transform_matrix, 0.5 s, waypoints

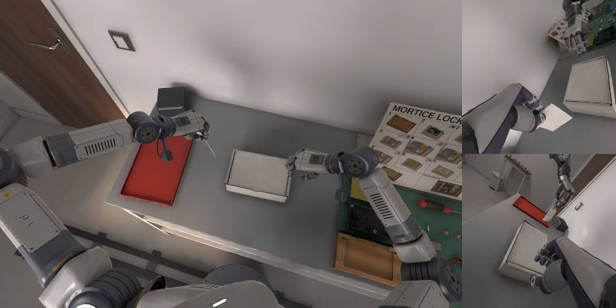R 502 -130 141, 0 14 -99, 19 97 14, 27, tips 15 26 124, 21 68 125, 4 68 125, -13 68 121, -27 70 109. L 555 202 205, 19 -19 -96, -61 75 -26, 0, tips 15 -41 124, 21 -52 125, 4 -52 125, -12 -47 121, -28 -49 109. Base. Camera 162 -5 946, 42 12 -90, 20 -98 -4
right matrix: -0.981 0.193 0.003 0.502 0.191 0.972 0.139 -0.130 0.023 0.137 -0.990 0.141; gripper: 0.027; thumb: 0.015 0.026 0.124; index: 0.021 0.068 0.125; middle: 0.004 0.068 0.125; ring: -0.013 0.068 0.121; little: -0.027 0.070 0.109
left matrix: -0.769 -0.610 0.188 0.555 -0.638 0.747 -0.186 0.202 -0.027 -0.264 -0.964 0.205; gripper: 0.000; thumb: 0.015 -0.041 0.124; index: 0.021 -0.052 0.125; middle: 0.004 -0.052 0.125; ring: -0.012 -0.047 0.121; little: -0.028 -0.049 0.109
base: 0.000 0.000 0.000

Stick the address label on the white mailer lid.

right matrix: -0.981 0.193 0.003 0.502 0.192 0.972 0.139 -0.130 0.024 0.137 -0.990 0.141; index: 0.021 0.068 0.126; middle: 0.004 0.069 0.124
left matrix: -0.918 -0.382 0.109 0.535 -0.394 0.840 -0.373 0.139 0.051 -0.386 -0.921 0.201; thumb: 0.016 -0.050 0.121; index: 0.020 -0.046 0.123; middle: 0.004 -0.049 0.124; little: -0.028 -0.050 0.109
